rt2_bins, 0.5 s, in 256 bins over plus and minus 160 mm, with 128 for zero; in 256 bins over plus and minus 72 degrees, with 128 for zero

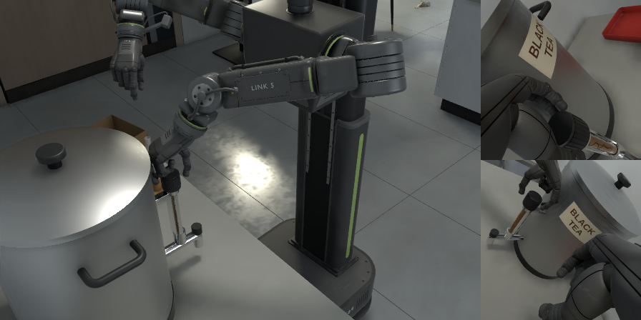R 475 -109 342, 0 1 -100, 75 66 1, 22, tips 13 15 105, 13 63 105, 5 37 62, -8 34 56, -18 33 50. L 556 116 267, -2 2 -100, -88 48 2, 48, tips 12 -9 104, 20 -69 105, 5 -70 105, -8 -34 54, -18 -32 49. Base. Camera 957 815 875, -52 -62 -59, -74 67 -4

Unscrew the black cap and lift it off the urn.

0 128 128 128 128 128 128 186 128 128 128 128 128 128 128 128 128 128 128 128 128 128 128 129 128 127 128 128 30 126 128 123 128 128 132 128 128 132 128 128 128 128 128 128 128 128 128 128
